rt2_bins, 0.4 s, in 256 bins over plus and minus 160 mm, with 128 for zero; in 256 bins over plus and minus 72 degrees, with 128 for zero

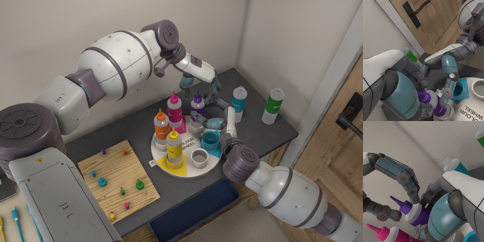R 755 44 937, 72 66 -20, 67 -74 0, 38, tips 21 29 153, 33 87 155, 9 87 154. L 763 52 991, -2 2 -100, 17 98 1, 34, tips 22 -31 153, 33 -85 154, 9 -85 155. Base. Camera 129 215 1757, 58 -10 -81, -18 -98 -1

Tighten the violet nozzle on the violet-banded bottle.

0 128 128 128 128 128 128 205 128 128 128 128 128 128 128 128 128 128 127 128 129 128 182 183 128 128 128 128 128 128 128 128 128 128 128 128
